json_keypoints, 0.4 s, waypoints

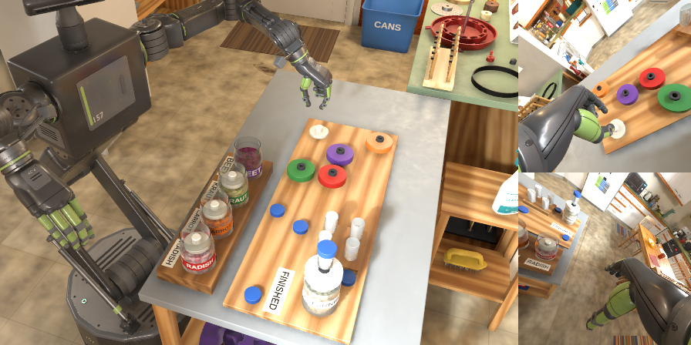R 358 -351 282, 0 0 -100, 100 0 0, 96, tips 15 -12 123, 21 106 124, 4 106 125, -13 107 122, -28 104 102. L 470 422 148, 0 0 -100, -96 -27 0, 13, tips 15 -27 124, 15 -66 125, 7 -43 74, -10 -40 66, -22 -38 59. Base. Camera 1018 -668 991, -42 61 -68, 83 56 0
{"right": {"points": [358.4, -350.8, 401.5, 300.3, -350.7, 281.6, 416.3, -350.7, 281.5], "thumb": [14.9, -12.0, 123.1], "index": [21.1, 105.6, 124.2], "middle": [3.9, 106.3, 125.3], "ring": [-12.5, 106.7, 121.6], "little": [-28.2, 104.4, 102.2]}, "left": {"points": [470.0, 422.2, 268.2, 454.5, 417.6, 148.2, 485.9, 426.5, 148.2], "thumb": [15.2, -27.3, 124.4], "index": [15.4, -66.5, 125.5], "middle": [6.5, -43.3, 73.8], "ring": [-10.2, -40.5, 65.9], "little": [-21.6, -38.5, 59.1]}, "base": [0.0, 0.0, 0.000]}

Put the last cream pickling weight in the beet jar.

{"right": {"points": [359.0, -351.3, 401.1, 300.9, -351.2, 281.2, 416.9, -351.2, 281.1]}, "left": {"points": [471.7, 466.6, 205.8, 456.2, 461.0, 85.8, 487.0, 471.8, 85.8], "thumb": [15.9, -27.1, 124.3], "index": [15.8, -65.5, 125.4], "middle": [6.4, -43.0, 73.4], "ring": [-10.3, -40.5, 66.0], "little": [-20.9, -38.7, 58.4]}, "base": [-0.1, 0.0, 0.000]}
